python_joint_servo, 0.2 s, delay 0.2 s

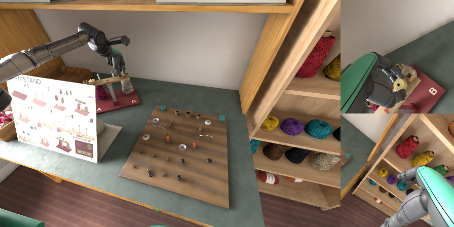R joints 47 91 9 118 97 -102 29, 352 -371 435, 0 0 -100, 100 0 0, 96, tips 15 -12 123, 21 106 124, 4 106 125, -13 107 122, -28 104 102. L joints 96 52 -87 66 70 -59 31, 674 392 196, 1 1 -100, -98 -21 -2, 19, tips 15 -28 124, 24 -62 126, 6 -64 125, -10 -43 56, -22 -42 51. Torso joints 271. Base. Head 12 39. Camera 126 18 508, 70 17 -70, 21 -98 -2
right.servo_j([0.825, 1.582, 0.158, 2.053, 1.697, -1.777, 0.500])
right.gripper.move(0.096)
right.move_thumb(0.015, -0.012, 0.123)
right.move_index(0.021, 0.106, 0.124)
right.move_middle(0.004, 0.106, 0.125)
right.move_ring(-0.013, 0.107, 0.122)
right.move_little(-0.028, 0.104, 0.102)
left.servo_j([1.677, 0.907, -1.526, 1.153, 1.225, -1.036, 0.538])
left.gripper.move(0.019)
left.move_thumb(0.015, -0.028, 0.124)
left.move_index(0.024, -0.062, 0.126)
left.move_middle(0.006, -0.064, 0.125)
left.move_ring(-0.010, -0.043, 0.056)
left.move_little(-0.022, -0.042, 0.051)
torso.move(0.271)
base.move(0.000, 0.000, 0.000)
head.move(0.214, 0.675)

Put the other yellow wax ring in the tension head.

right.servo_j([0.823, 1.588, 0.157, 2.053, 1.701, -1.772, 0.500])
left.servo_j([1.658, 0.904, -1.527, 1.148, 1.219, -1.017, 0.542])
left.gripper.move(0.005)
left.move_thumb(0.016, -0.041, 0.121)
left.move_index(0.023, -0.056, 0.124)
left.move_middle(0.006, -0.058, 0.123)
left.move_little(-0.021, -0.041, 0.052)
head.move(0.217, 0.675)
